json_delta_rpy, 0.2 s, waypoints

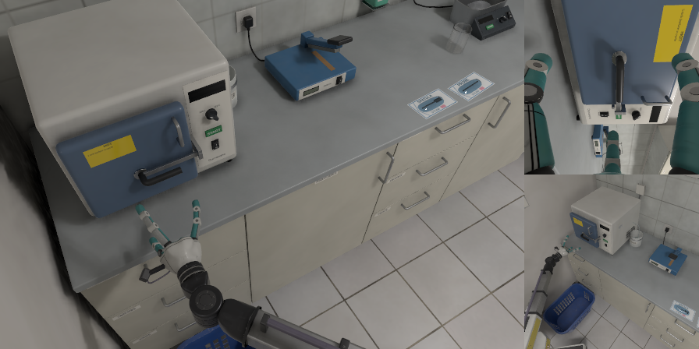R 321 889 152, 70 72 0, 37 -36 86, 142, tips 0 -82 147, 72 41 147, -72 44 146. Camera -123 509 989, 60 18 -78, 27 -96 -1

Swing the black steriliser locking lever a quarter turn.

{"arm": {"position": {"x": -4.4, "y": -5.6, "z": 0.0}, "rotation": {"roll": 0.0, "pitch": 0.2, "yaw": -0.2}, "thumb": {"thumb_x": 0.0, "thumb_y": 0.3, "thumb_z": 0.1}, "index": {"index_x": -0.2, "index_y": 0.0, "index_z": 0.2}, "middle": {"middle_x": 0.8, "middle_y": -2.4, "middle_z": 0.6}}}
